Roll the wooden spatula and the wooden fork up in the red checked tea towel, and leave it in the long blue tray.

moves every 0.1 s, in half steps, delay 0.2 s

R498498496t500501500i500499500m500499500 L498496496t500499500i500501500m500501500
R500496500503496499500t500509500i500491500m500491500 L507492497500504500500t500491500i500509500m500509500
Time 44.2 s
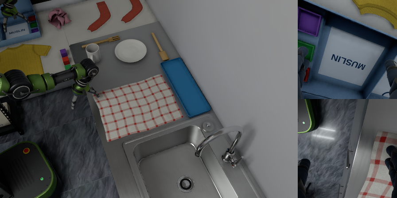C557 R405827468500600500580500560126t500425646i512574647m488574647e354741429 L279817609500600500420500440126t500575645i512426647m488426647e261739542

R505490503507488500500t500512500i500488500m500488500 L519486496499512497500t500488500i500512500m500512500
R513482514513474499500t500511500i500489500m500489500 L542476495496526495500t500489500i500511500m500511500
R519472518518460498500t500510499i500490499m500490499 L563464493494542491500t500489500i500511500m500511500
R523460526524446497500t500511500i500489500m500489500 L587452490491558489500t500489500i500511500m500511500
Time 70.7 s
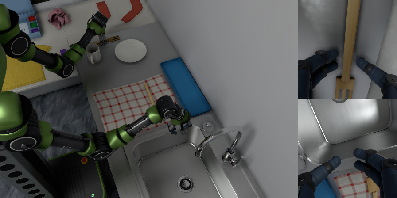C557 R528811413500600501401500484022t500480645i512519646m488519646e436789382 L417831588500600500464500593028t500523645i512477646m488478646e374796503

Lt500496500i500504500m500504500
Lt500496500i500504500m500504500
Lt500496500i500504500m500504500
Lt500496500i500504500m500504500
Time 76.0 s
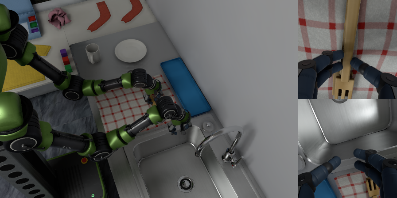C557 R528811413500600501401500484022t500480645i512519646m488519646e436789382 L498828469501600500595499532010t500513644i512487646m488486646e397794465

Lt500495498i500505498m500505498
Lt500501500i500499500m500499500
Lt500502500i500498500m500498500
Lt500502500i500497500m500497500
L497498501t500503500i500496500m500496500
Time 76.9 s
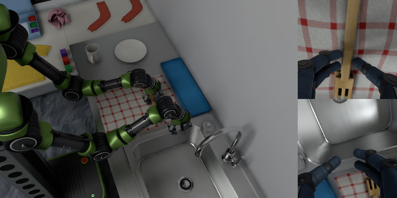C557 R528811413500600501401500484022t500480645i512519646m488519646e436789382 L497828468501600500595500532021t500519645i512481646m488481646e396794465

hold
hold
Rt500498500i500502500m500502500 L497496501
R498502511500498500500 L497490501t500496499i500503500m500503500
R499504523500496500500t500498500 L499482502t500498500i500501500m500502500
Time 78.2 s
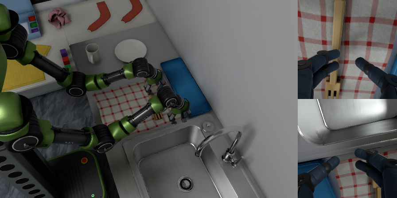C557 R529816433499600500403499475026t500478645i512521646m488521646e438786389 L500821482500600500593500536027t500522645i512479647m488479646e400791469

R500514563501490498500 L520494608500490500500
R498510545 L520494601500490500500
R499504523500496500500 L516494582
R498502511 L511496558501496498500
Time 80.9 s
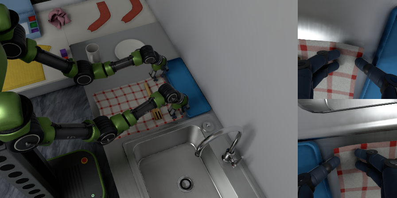C557 R531831448500600500406500467023t500480645i512520646m488520646e441781397 L507831512500600500590500544024t500521645i512480646m488480646e407785482

R492506497t500504500i500496500m500496500 Lt500496500i500504500m500504500
R492504497t500504500i500496500m500496500 L492504497t500496500i500504500m500504500
R491504496t500504500i500496500m500496500 Lt500496500i500504500m500504500
Rt500504501i500496501m500496501 L492504497t500496501i500504501m500504501
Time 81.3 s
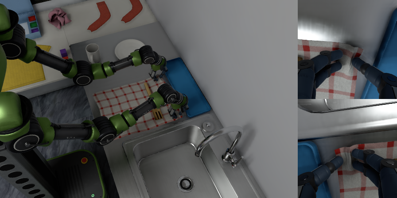C557 R530831448500600500406500467012t500486645i512515646m488514646e440781396 L506831512500600500590500544014t500515645i512485646m488485646e407785482

R493504495i500496501m500496501 L492504497i500504501m500504501
R493504495t500504500i500496500m500496500 L492504497t500496500i500504500m500504500
R493506495t500505500i500495500m500494500 L492506497t500495500i500505500m500505500
R492506497t500505500i500495500m500494500 Lt500495500i500505500m500505500
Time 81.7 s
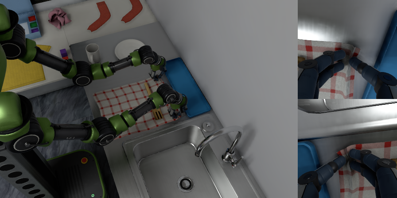C557 R529831448500600500406500467005t500489646i512511647m488511647e440782396 L505831511500600500590500544006t500511646i512489647m488488647e406786481

R492506497t500504500i500495500m500495500 L492504497t500496500i500505500m500505500
R492506497t500505500i500495500m500494500 L492506497t500495500i500505500m500505500
R493506495t500501500i500494500m500494500 L492504497t500495500i500506500m500506500
R492500497i500494499m500494499 L492500497t500499500i500506500m500506500
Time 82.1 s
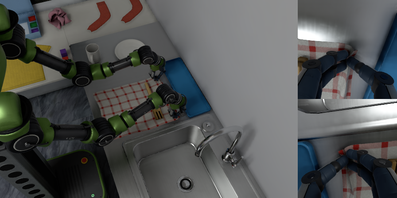C557 R529831448500600500406500467000t500493646i512506647m488506647e439782396 L505831511500600500590500544000t500507646i512493647m488493647e406786481

R492494497t500511495i500491496m500491496 L492494497t500493497i500506497m500506497
R492484497500500500500t500522489i500485492m500484492 L492484497t500482491i500513493m500514493
R494474498t500528483i500480488m500480488 L495472497t500474485i500519489m500520489
R494470498 L495468497t500472483i500521489m500522488
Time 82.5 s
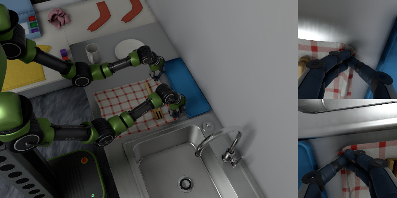C557 R528831448500600500406500467000t500494646i512503647m488503647e438783396 L504831511500600500590500544000t500507647i512496647m488495648e405787481

R493474500t500522486i500482490 L496472495
R496482499 Lt500474484
L497492498
hold
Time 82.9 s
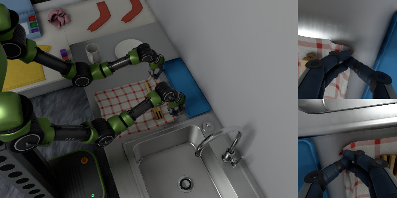C557 R527826448500600500406500467000t500499644i512501646m488501646e438783396 L503826510500600500590500544000t500505646i512496647m488496647e405787481

hold
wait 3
L499498497
hold
hold
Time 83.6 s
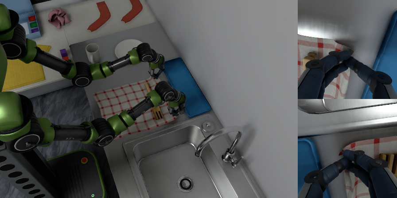C557 R527826448500600500406500467000t500499644i512501646m488500646e438783396 L503826510500600500590500544000t500505646i512496647m488496647e405787481

hold
R497498498 L497498498
R492492497 L493494495
R489486495 L489488495
R480476494 L483478493
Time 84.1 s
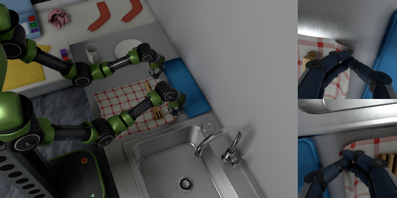C557 R527826447500600500406500467000t500499644i512501646m488500646e438783396 L503826510500600500590500544000t500505646i512496647m488496647e405787481

R472468491 L477470491
R460462487 L467466487
R451464483 L457468485
R442474479 L446478480
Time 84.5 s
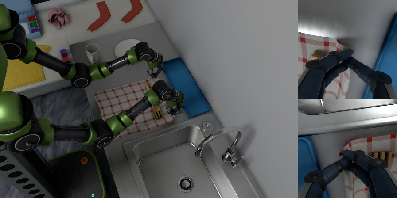C557 R524822447500600500406500467000t500499644i512501646m488500646e436785395 L501822509500600500590500544000t500505646i512496647m488496647e404788480

R434488476 L442488479
R431506474 L438504477
R432520475 L439516480
R439530475 L445526481
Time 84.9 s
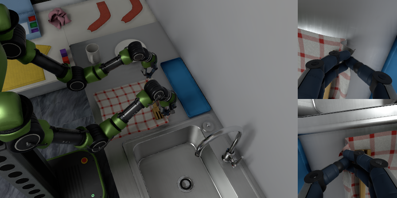C557 R514818443501600500406501467000t500499644i512501646m488500646e430790392 L492819506500600500590500544000t500505646i512496647m488496647e398792479

R449532479 L451530486
R463528484 L465526491
R475520487t500520487i500483491m500483490 L476520496i500520489m500521488
Rt500511492i500491494m500491494 L487508498t500484490i500512493m500513493
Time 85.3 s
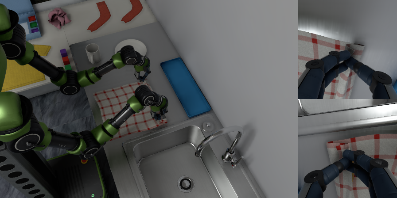C557 R504823439500600500406500467000t500499644i512501646m488500646e421796387 L483823503500600500590500544000t500505646i512496647m488496647e389797476

Rt500494499i500507499m500507499 Lt500501497i500496498m500497497
R498498499t500483502i500517501m500513500 L497496498t500514500i500487499m500488499
R498496499t500481503m500514501 Lt500517501i500485501m500485500
R498494499i500513502m500515502 L498494499t500515501i500485501m500485501
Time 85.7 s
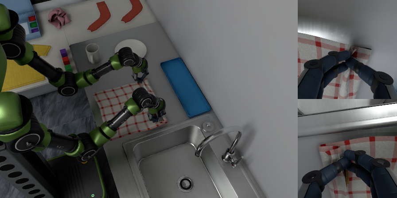C557 R502825438500600500406500467000t500496643i512504645m488503645e418798385 L480825503500600500590500544000t500506644i512494646m488494646e386799475

R498492499t500496501i500504501m500506501 L498494499t500504501i500495501m500495501
R498488499t500493500i500508500m500510500 L498488499t500506500i500492500m500492500
R494482498i500507500 L494482498
R480476494t500494500 L480476494i500495500m500495500
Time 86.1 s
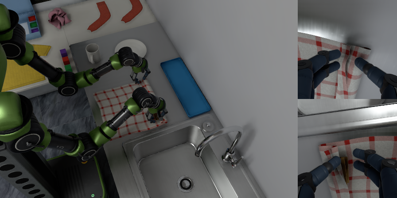C557 R502824438500600500406500467020t500480646i512518647m488517647e418798385 L480824503500600500590500544024t500521646i512480647m488480647e386799475

R463474487 L461474486
R434482476 L432480475
R408488468 L406488467
R388498462 L385498459
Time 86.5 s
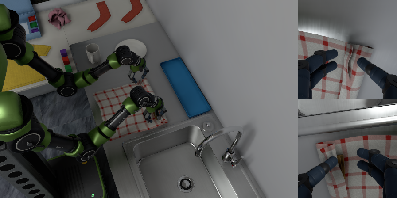C557 R498820437500600500406500467033t500474646i512525647m488524646e417798385 L477821501500600500590500544034t500526646i512475647m488475646e385799475

R379502458 L377502456
R377504456 L374504454
R379504458 L375506455
R380506456 L375506455
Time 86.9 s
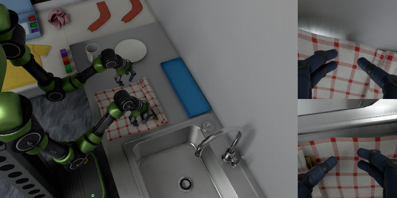C557 R479820430501600500406501467034t500474646i512525647m488525646e404804377 L457820495501600500590499544034t500526646i512475647m488475646e369804471

R379506458 L375506455
R381506457 L380504456
R389504460 L387504459
R412502469 L408502468
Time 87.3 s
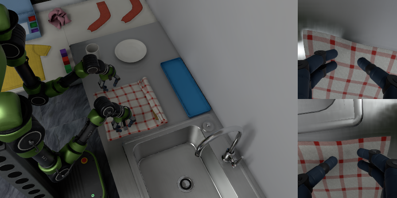C557 R458821423501600500406501467034t500474646i512525647m488525646e389807366 L436821487500600500590499544034t500526646i512475647m488475646e348807466

R437502478 L434502476
R466502489 L465502488
hold
hold
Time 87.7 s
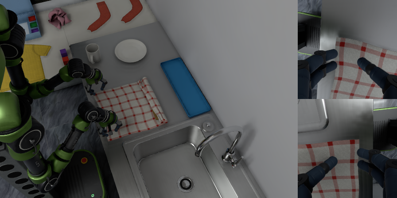C557 R443822418501600500406501467034t500474646i512525647m488525646e378806354 L421822482500600500590500544034t500526646i512475647m488475646e329805464

hold
hold
R498498499
hold
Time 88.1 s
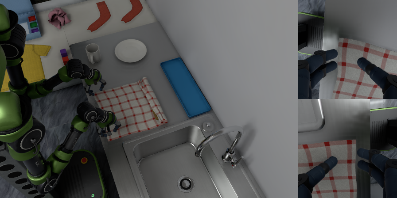C557 R443822418500600500406500467034t500474646i512525647m488525646e378806353 L420822481500600500590500544034t500526646i512475647m488475646e327804464

R498504499 L496504499
R497516498 L494516498
R498530496 L491528499
R496538495 L491538499
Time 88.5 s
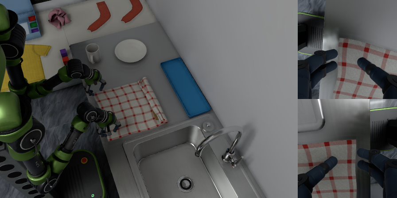C557 R443822418500600500406500467034t500474646i512525647m488525646e378806353 L420822481500600500590500544034t500526646i512475647m488475646e327804464

R498540496 L493538500
R497536498 L496536499
R498528499 L498528499
R498518499 L498518499
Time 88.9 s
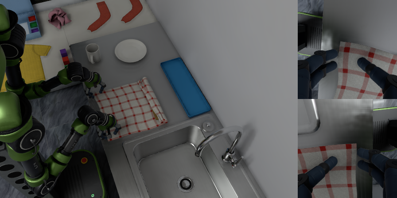C557 R442829417500600500406500467034t500474646i512525647m488525646e375805350 L419829481500600500590500544034t500526646i512475647m488475646e323803463

R500510500t500505500i500495500m500496500 L500510500t500495500i500505500m500505500
R502504501 L500504500
R502504501t500505500i500495500m500496500 L502504501i500505500m500505500
R504504501t500505500i500495500m500496500 L504504501t500495500i500505500m500505500
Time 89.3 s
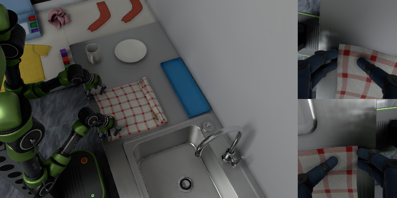C557 R443831417501600500406501467030t500476646i512523647m488523646e374805349 L419831481500600500590499544030t500524645i512477647m488477647e322803463

R504504501t500505500i500495500m500496500 L504504501i500505500m500505500
R504504501t500505500i500495500m500496500 L504504501t500496500i500505500m500505500
R504504501t500505500i500495500m500496500 L503504502t500496500i500505500m500505500
R504504501t500505500i500495500m500496500 L503504502t500496500i500505500m500505500
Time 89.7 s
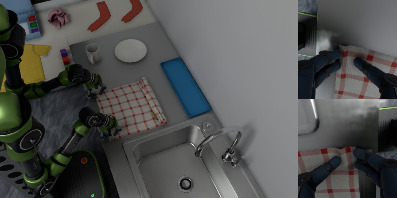C557 R443831418501600500406501467020t500482645i512518647m488518646e375805349 L420831482501600500590499544019t500519645i512483647m488483647e322803463

R504504501t500504500i500495500m500496500 L503504502t500496501i500505500m500505500
R504504501t500504500i500495500m500496500 L504504501t500496501i500505500m500505500
R503504502t500504500i500495500m500496500 L504504501t500496500i500505500m500505500
R503504502t500504500i500495500m500496500 Lt500496500i500505500m500505500
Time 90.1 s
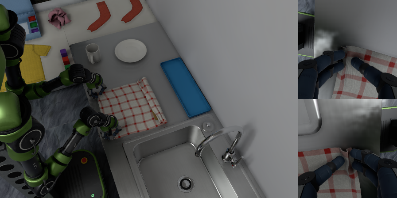C557 R444831418501600500406501467008t500487645i512512647m488514646e375805350 L421831482501600500590499544008t500513645i512489647m488489647e324803463

R504504501t500504500i500495500m500496500 L502504501t500496500i500505500m500505500
R504504501t500504501i500495500m500496500 L503504502t500496501i500505500m500505500
R504504501t500504501i500495500m500495500 L505504503t500496501i500506500m500506500
R504504501t500504500i500494500m500495500 L506506502t500495500i500506499m500507499
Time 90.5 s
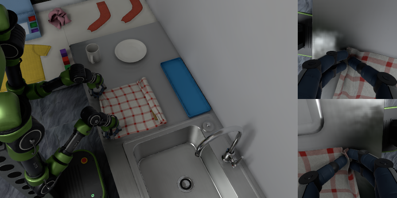C557 R445831418500600500406500467000t500491645i512508647m488510646e376806351 L421831482500600500590499544000t500510645i512493647m488492647e325804463

R504502501t500500499i500493499m500494500 L504504501t500498499i500503499m500503499
R506498502t500500499m500493499 L504498501t500489495i500510495m500510495
R505488503i500493498m500492499 L504488501t500480489i500517491m500517491
R505476503t500508497i500494497m500495497 L504476501t500475485i500522488m500522488
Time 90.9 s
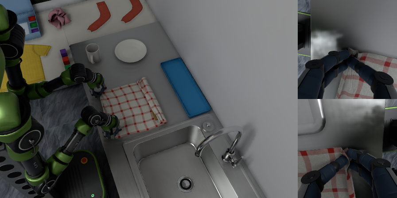C557 R446831418500600500406500467000t500491646i512506648m488507648e376806352 L422831482500600500590500544000t500508646i512495648m488495648e326804463

R503470502t500518492i500487493m500489494 L503470499
R501472503t500526486i500480489m500483490 L501472498i500518490m500518490
R499480502t500527484i500478488m500481489 L501480498t500481488
hold
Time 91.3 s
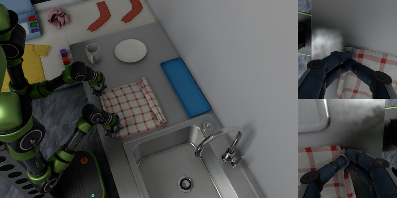C557 R447827419500600500406500467000t500492646i512505647m488504647e378806353 L423828483500600500590500544000t500502643i512500646m488499645e328805463

L498496499
hold
Lt500489494i500508495m500509495
hold
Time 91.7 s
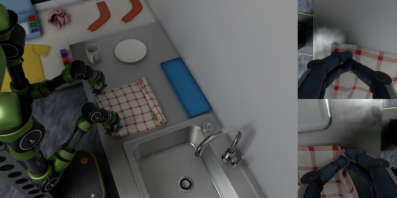C557 R447826419500600500406500467000t500492645i512505647m488504646e379806354 L423826482500600500590500544000t500501643i512500645m488500645e329805464

Li500509495
Lt500490495i500508496m500508496
Lt500495497i500505497m500505497
Lt500501500i500500499m500500499
Lt500502501i500499500m500499500
Li500499500m500499500
Lt500504501i500497501m500497501
L497500498t500507501i500493501m500493501
L496500495t500512501i500488501m500489501
L495500494t500507501i500493501m500493501
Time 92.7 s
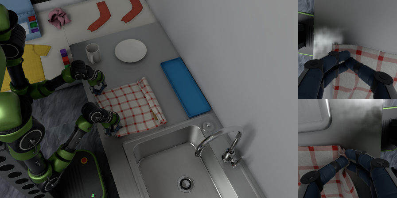C557 R447826419500600500406500467000t500492645i512505647m488504646e379806354 L423826482500600500590500544000t500505644i512496646m488496646e329805464

L493500493t500508500i500491500m500491500
L492500494t500505500
L492502494t500507501i500494500m500493500
L493502495i500495500m500495500
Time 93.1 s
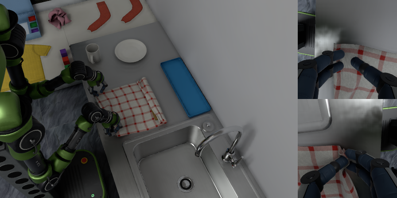C557 R447826419500600500406500467000t500492645i512505647m488504646e379806354 L422826482500600500590500544013t500516645i512485647m488485647e329805464

L495500494t500505500i500495500m500495500
L495500494t500504500i500496500m500496500
L495500494t500504500i500495500m500496500
L493502495t500504500m500497500
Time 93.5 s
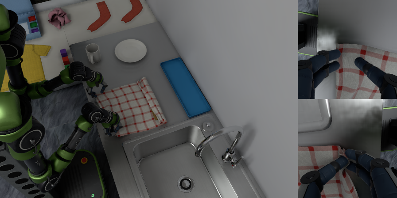C557 R447826419500600500406500467000t500492645i512505647m488504646e379806354 L422826481500600500590500544026t500522646i512479647m488479647e327804464

L493506495
L493514495t500501500
L495522497m500499500
L497528498
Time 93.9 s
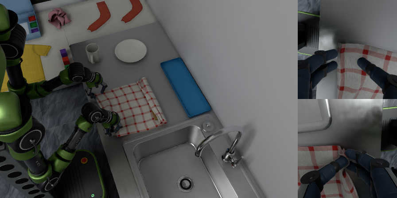C557 R447826419500600500406500467000t500492645i512505647m488504646e379806354 L421827480500600500590500544034t500526646i512475647m488476647e325804464

L498524499
L498516499
L498508499
hold
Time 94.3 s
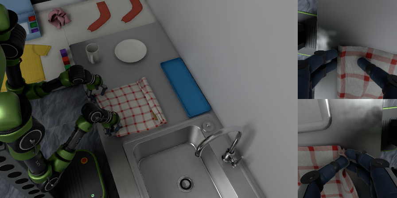C557 R447826419500600500406500467000t500492645i512505647m488504646e379806354 L421831480500600500590500544034t500526645i512475647m488475647e324803464

Lt500501500
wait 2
L500506500t500496500i500505500m500505500
L503506499
L504506501t500496500i500505500
L504506501t500496500i500505500m500505500
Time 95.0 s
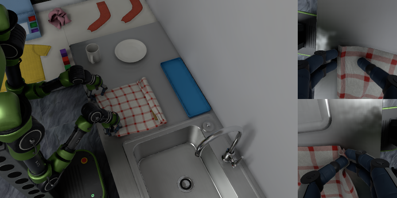C557 R447826419500600500406500467000t500492645i512505647m488504646e379806354 L420831480500600500590500544033t500526645i512476647m488475647e323803464

L505506503t500496500i500505500m500505500
L505506503i500505500m500505500
L505506503t500496501i500505500m500505500
L504506501i500505500m500505500
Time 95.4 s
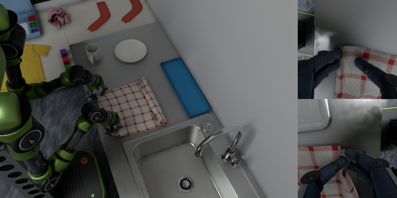C557 R447826419500600500406500467000t500492645i512505647m488504646e379806354 L421831480500600500590500544023t500520645i512481647m488480647e324804464

L504506501t500496501i500505500m500505500
L504506501t500496500i500505500m500505500
L503506502t500496500i500505500m500505500
L503506502t500496500i500505500m500505500
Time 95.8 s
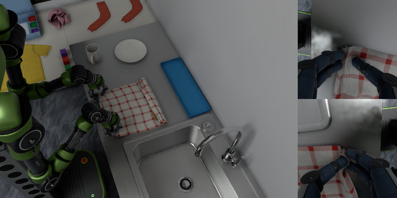C557 R447826419500600500406500467000t500492645i512505647m488504646e379806354 L423831480500600500590500544013t500515645i512487647m488486647e326804464

Lt500496501i500505500m500505500
L503506502t500496501i500505500m500505500
L503506502t500496501i500505500m500505500
L503504502t500495500i500506500m500505500
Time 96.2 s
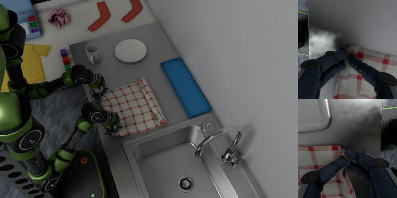C557 R447826419500600500406500467000t500492645i512505647m488504646e379806354 L423831481500600500590500544002t500510645i512492647m488491647e327804464

L502502501t500501500m500506500
L502496501t500500499i500507499m500507499
L504486501t500489495i500509495m500509495
L504478501t500479490i500515492m500515492
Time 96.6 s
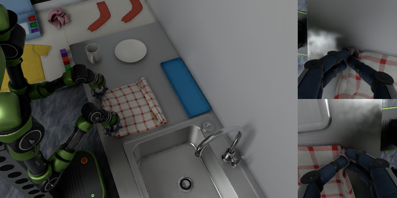C557 R447826419500600500406500467000t500492645i512505647m488504646e379806354 L424831481500600500590500544000t500508646i512494648m488493648e328804464

L503474499t500472484i500520488m500520488
L500478500
L500486500m500520489
hold
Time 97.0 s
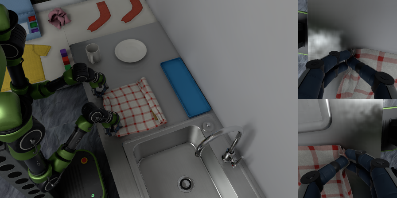C557 R447826419500600500406500467000t500492645i512505647m488504646e379806354 L425828481500600500590500544000t500508646i512496647m488495647e330805464

R498500499
hold
hold
hold
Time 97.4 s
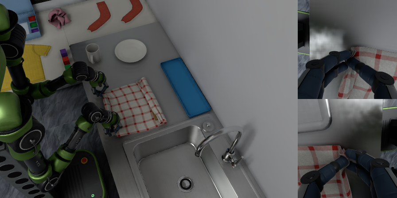C557 R447826419500600500406500467000t500492645i512505647m488504646e379806354 L425827481500600500590500544000t500508645i512497647m488495647e331805464

R504492501 L504492501
R514484505 L514482505
R529470510 L528468512
R542460517 L542458517
R553450522 L551448521
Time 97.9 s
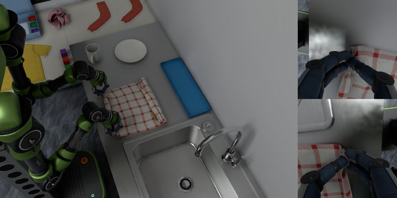C557 R448824420500600500406500467000t500492645i512505647m488504646e379806356 L427825482500600500590500544000t500508645i512497647m488495647e332805464

R559444524 L559440524
R566436524501500498500 L565432525501500498500
R571430524502500497500 L569426526502500497500
R576424528502500494500 L575422525502500494500
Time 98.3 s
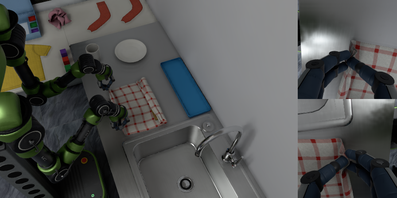C557 R458816424500600500406500467000t500492645i512505647m488504646e388807365 L436816486500600500590500544000t500508645i512497647m488495647e346807466

R580420528502500494500 L578418527502500494500
R584418529502500494500 L582418530502500494500
R586420530502500494500 L586420530502500494500
R589426530503500492500 L590426531502500494500
